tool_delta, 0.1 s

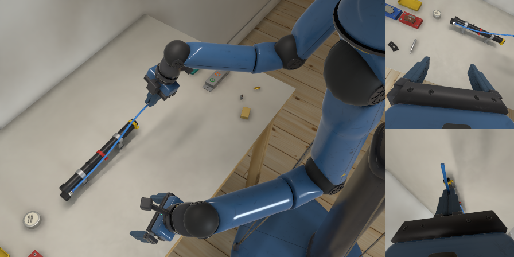R -137 995 831, -40 92 2, 67 31 -68, 4. L -123 976 431, -61 71 35, 43 -7 90, 94. Base. Camera 1170, 0 81 59, 100 1 0

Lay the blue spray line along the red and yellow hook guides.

R505481512501497485496 L500500500 B500500500
